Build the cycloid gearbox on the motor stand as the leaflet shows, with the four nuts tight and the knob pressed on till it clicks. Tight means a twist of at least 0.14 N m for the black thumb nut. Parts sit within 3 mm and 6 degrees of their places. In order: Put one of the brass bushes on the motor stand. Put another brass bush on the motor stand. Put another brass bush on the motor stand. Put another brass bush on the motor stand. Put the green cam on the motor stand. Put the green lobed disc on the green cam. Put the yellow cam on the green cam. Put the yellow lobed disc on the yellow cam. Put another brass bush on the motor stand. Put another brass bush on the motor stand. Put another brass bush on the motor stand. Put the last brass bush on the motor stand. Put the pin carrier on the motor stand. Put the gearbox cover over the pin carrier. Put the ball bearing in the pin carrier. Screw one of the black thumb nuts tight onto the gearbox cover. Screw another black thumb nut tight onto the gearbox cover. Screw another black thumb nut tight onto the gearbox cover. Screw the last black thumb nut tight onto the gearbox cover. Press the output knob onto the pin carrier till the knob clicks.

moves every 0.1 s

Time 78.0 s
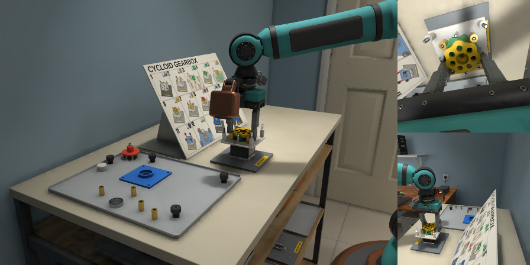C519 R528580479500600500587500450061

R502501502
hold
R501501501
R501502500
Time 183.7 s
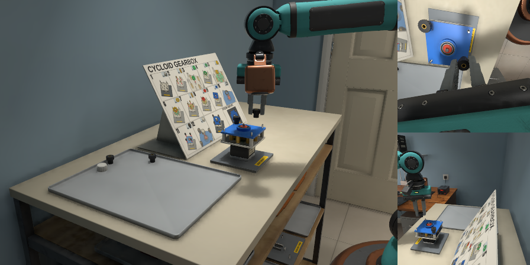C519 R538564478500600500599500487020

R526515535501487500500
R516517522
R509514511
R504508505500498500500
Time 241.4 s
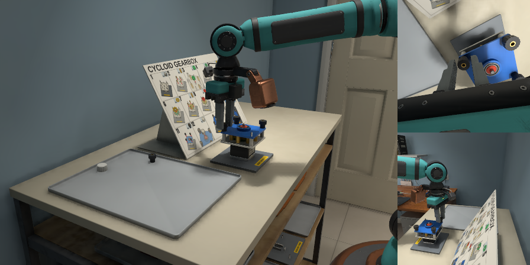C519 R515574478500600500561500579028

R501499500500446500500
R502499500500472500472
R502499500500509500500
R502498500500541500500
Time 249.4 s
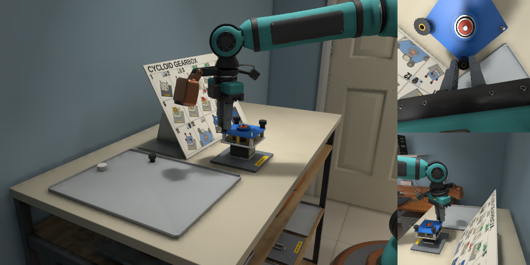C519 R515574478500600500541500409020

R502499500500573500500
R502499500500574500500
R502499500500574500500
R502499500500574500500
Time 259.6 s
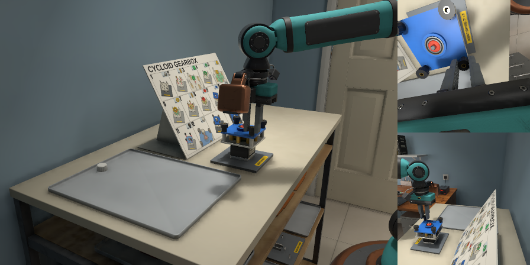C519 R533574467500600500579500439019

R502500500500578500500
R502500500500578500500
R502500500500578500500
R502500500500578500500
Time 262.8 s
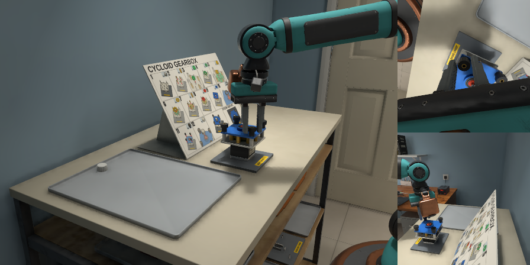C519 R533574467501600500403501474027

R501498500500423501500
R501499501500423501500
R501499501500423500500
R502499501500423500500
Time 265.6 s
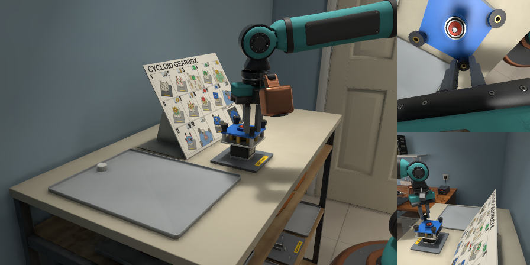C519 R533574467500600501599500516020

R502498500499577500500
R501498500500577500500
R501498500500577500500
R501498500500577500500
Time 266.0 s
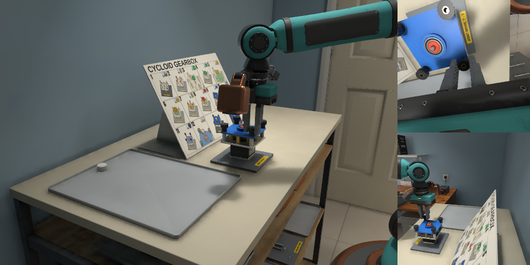C519 R533574467500600500578500438020

R501498500500577500500
R502498500500577500500
R502498500500577500500
R502498500500577500500
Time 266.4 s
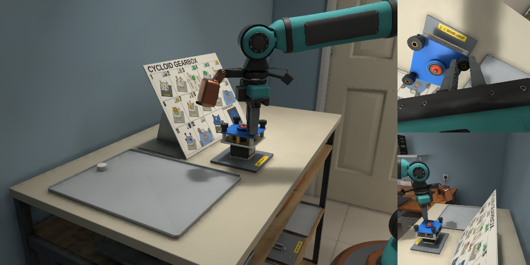C519 R533574467501600500517500401020

R502498500500577500500
R502498500500577500500
R501498500500577500500
R501498500500577500500
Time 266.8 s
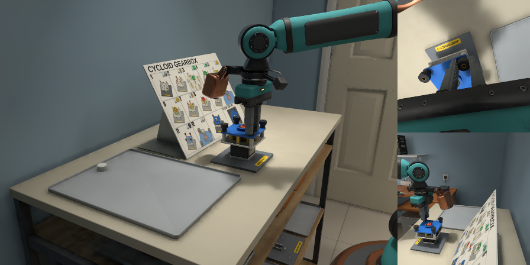C519 R533574467500600500431500428020

R501498500500577500500
R501498500500577500500
R502498500500577500500
R502498500500577500500
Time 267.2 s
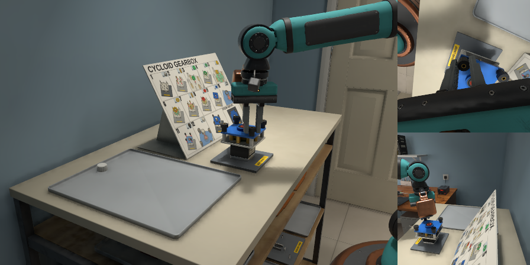C519 R533574467500600500400500493020

R502498500500577500500
R502498500500577500500
R502498500500578500500
R502498500499574500500
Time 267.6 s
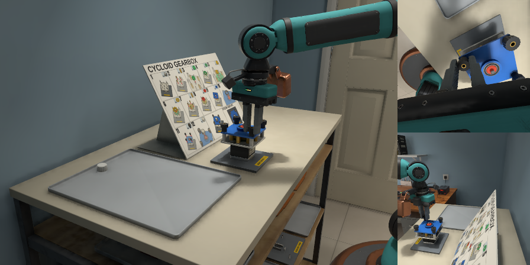C519 R533574467500600500435500576020

R502498500499554500500
R502498500499531500500
hold
hold
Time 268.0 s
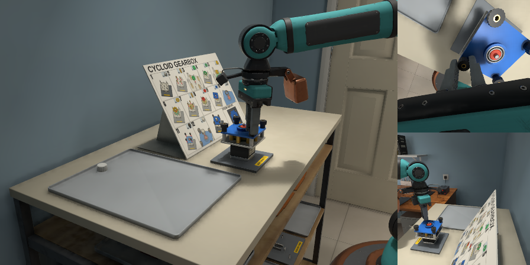C519 R533574467500600500476500597020

hold
hold
R502498500500477500514
R502498500500454500507
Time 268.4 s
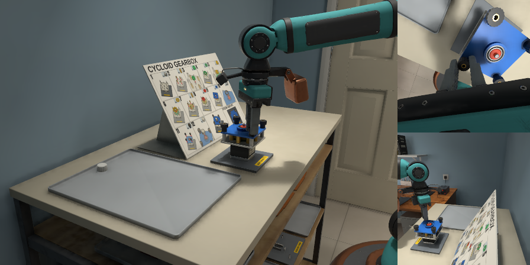C519 R533574467500600500474500597030

R501498500500434500500
R501499500500426500500
R501499500500424500500
R501499500501423500500
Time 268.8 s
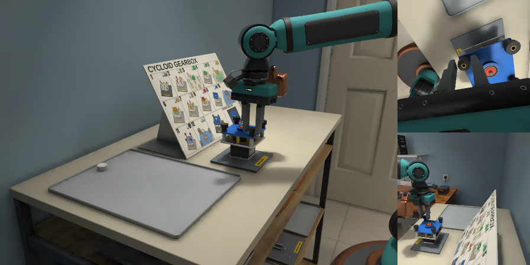C519 R533574467500600499416501554027

R501499500501423500500
R501499500500423500500
R502499500500423500500
R502498500500423501500
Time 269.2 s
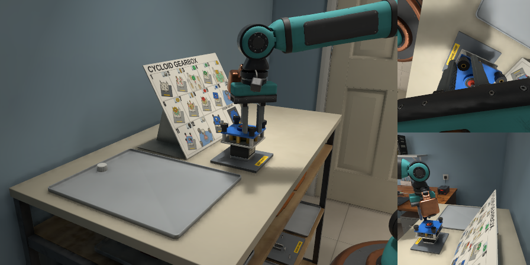C519 R533574467501600500403501474027

R502498500500423501500
R502498500500423501500
R501499500500423500500
R501499501500423500500
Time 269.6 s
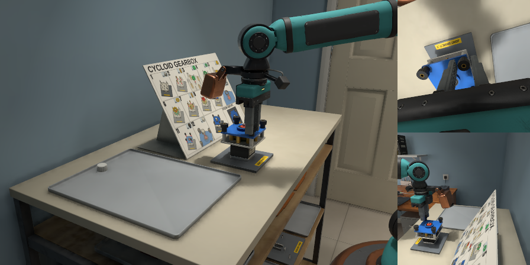C519 R533574467501600500445501416027

R501499501500423500500
R501499500499423500500
R502499500499423500500
R501499500499423500500
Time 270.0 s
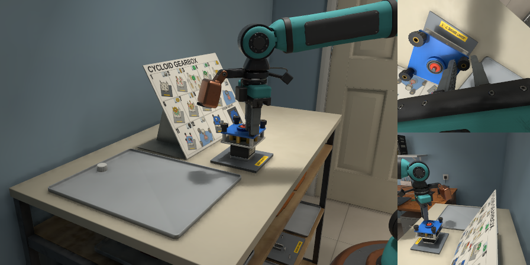C519 R533574467501600501535500406027

R501499500500423500500
R501498500500423500500
R501498500500423500500
R501498500500423500500
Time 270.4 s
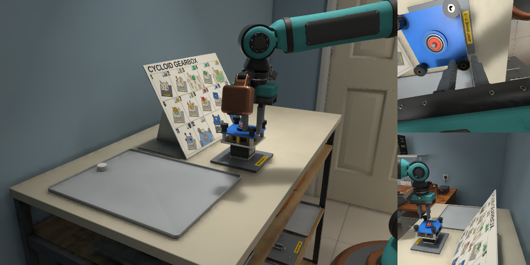C519 R533574467500600501593500464027

R501499500500423500500
R501499500500423500500
R502499500500423500500
R502499500500423500500
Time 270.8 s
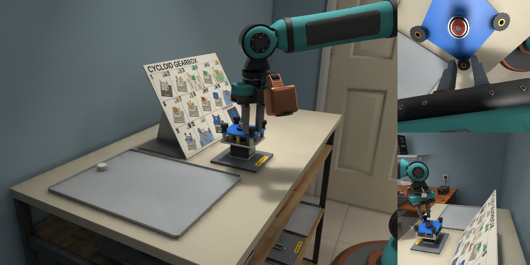C519 R533574467499600500590501544027

R501499500500423500500
R501499500500427500500
R501499500500446499500
R501499500501472500472
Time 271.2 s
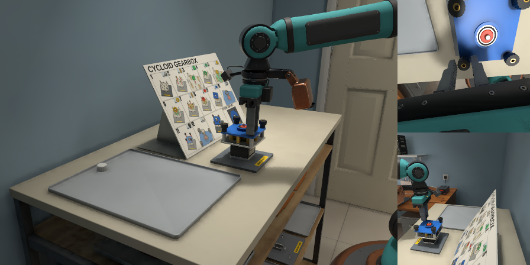C519 R533574467499600499533501595027

R501498500501510500500
R501498500500541500500
R501498500500563500500
R501498500500572500500
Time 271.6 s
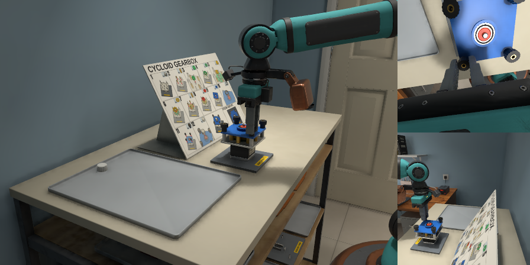C519 R533574467500600500555500583020

R501498500500576500500
R501498500500577500500
R501498500500577500500
R502498500500577500500
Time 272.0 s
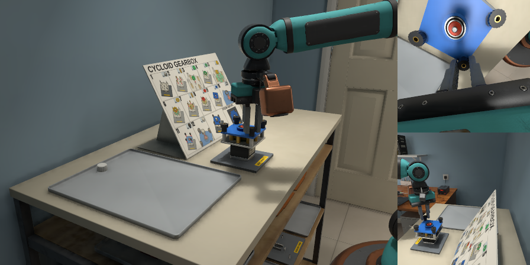C519 R533574467500600501599500516020

R502498500500577500500
R502498500500577501500
R502498500500577501500
R502498500500577501500
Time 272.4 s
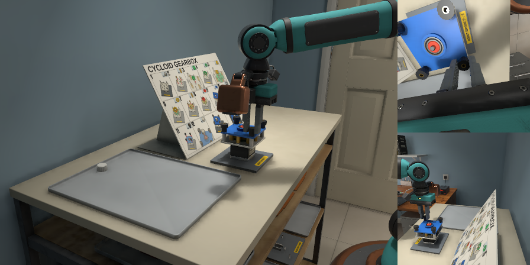C519 R533574467500600501578500438020

R502498500500577501500
R502498500500577501500
R502498500500577500500
R502498500500577500500
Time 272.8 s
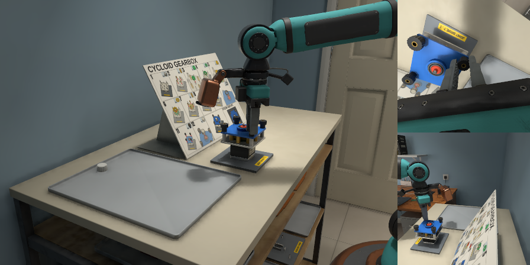C519 R533574467500600500507500400020

R502498500500577500500
R502498500500577500500
R502498500500577500500
R502498500500577500500
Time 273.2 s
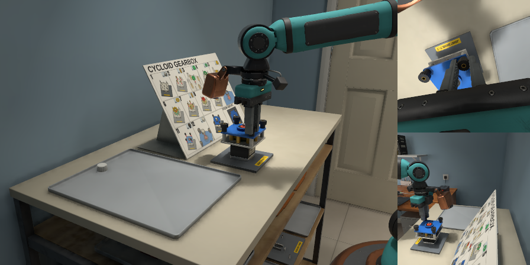C519 R533574467500600500438500421020

R502498500500577500500
R502498500500577500500
R502498500500577500500
R502498500500577500500
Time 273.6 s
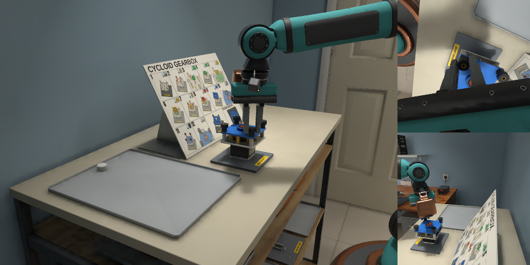C519 R533574467500600500400500503020

R502498500500578500500
R501498500500578500500
R501498500500577500500
R501498500500573500500
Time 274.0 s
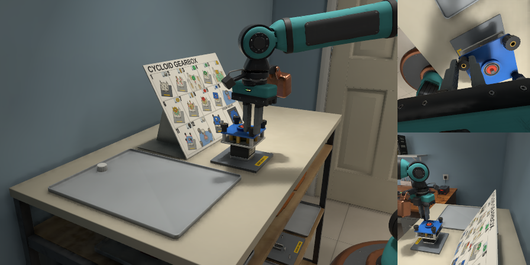C519 R533574467500600500436500577020

R501498500500554500500
hold
hold
hold
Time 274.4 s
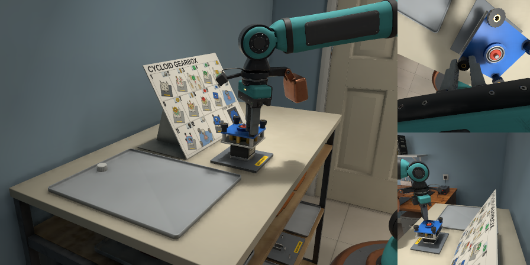C519 R533574467500600500476500597020

hold
hold
R502498500500477500514
R502498500500454500507
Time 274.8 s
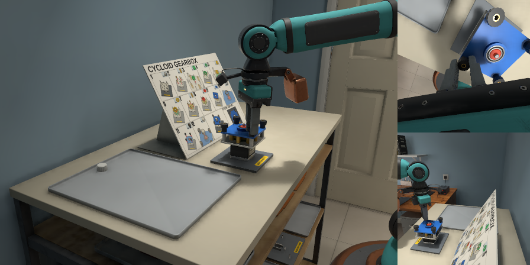C519 R533574467500600500473500596021

R502498500500435500500
R501498500500427500500
R501499500500424500500
R501499500500423500500
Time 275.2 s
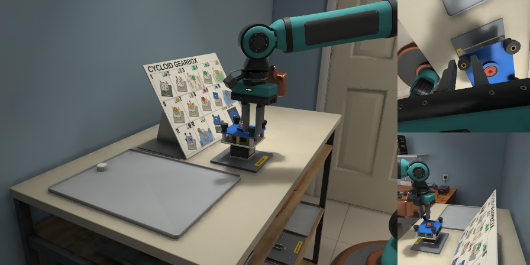C519 R533574467501600500416501554027

R502499500500423501500
R502499500500423501500
R502498500500423501500
R501498500500423500500
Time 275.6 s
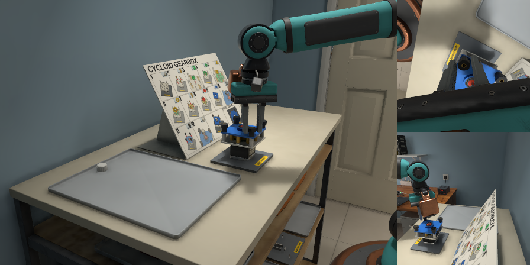C519 R533574467501600500401501484027

R501499500500423500500
R501499500500423500500
R501499501500423501500
R502498501500423501500
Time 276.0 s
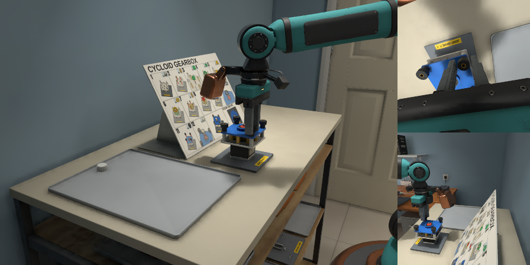C519 R533574467501600500455501411027

R502499501500423501500
R502499500500423500500
R501499500500423500500
R501499500500423500500
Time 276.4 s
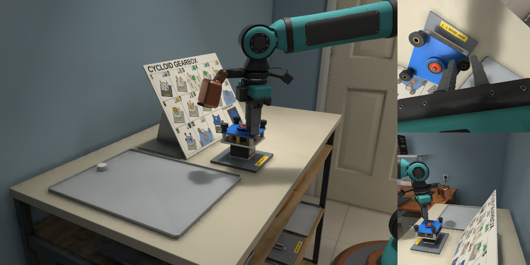C519 R533574467500600501536501407027

R501498500499423500500
R501498500499423500500
R501498500500423500500
R501499500500423500500
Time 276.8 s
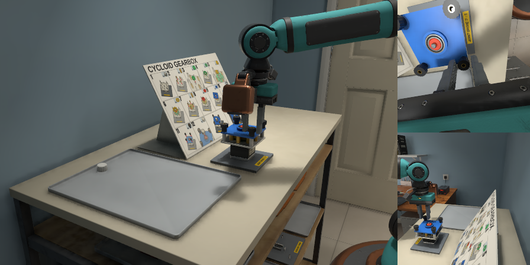C519 R533574467500600500593500464027

R501499500500423500500
R501499500500423500500
R501499500500423500500
R501499500500423500500
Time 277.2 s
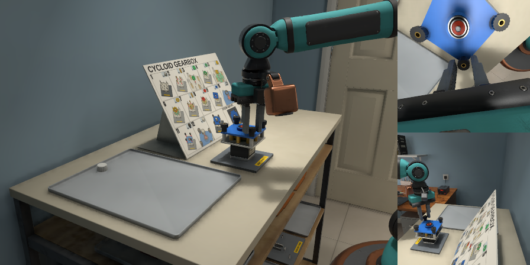C519 R533574467499600500589501545027

R501499500501423500500
R501499500501427500500
R501499500501446500500
R502499500500472500472
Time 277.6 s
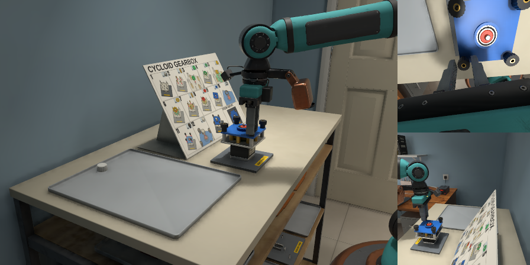C519 R533574467499600500532501595027

R502498500500510500500
R502498500500541500500
R501498500500563500500
R501498500500572500500
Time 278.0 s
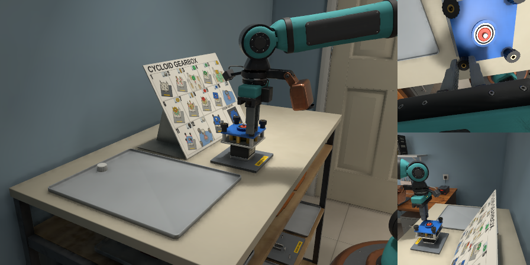C519 R533574467499600500555500584019

R501498500500576500500
R501498500500577500500
R502498500500577500500
R502498500499577500500
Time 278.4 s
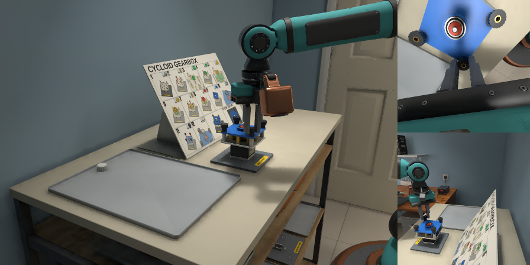C519 R533574467500600501599500516019

R502498500499577500500
R502498500500577500500
R502498500500577500500
R502498500500577500500
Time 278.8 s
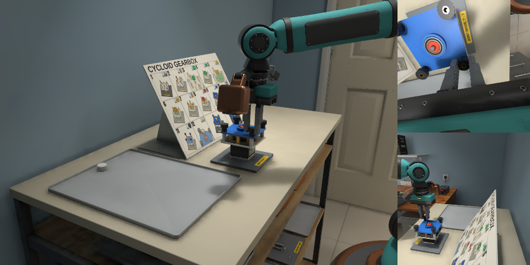C519 R533574467500600500578500438019

R502498500500577500500
R502498500500577500500
R502498500500577500500
R502498500500577500500
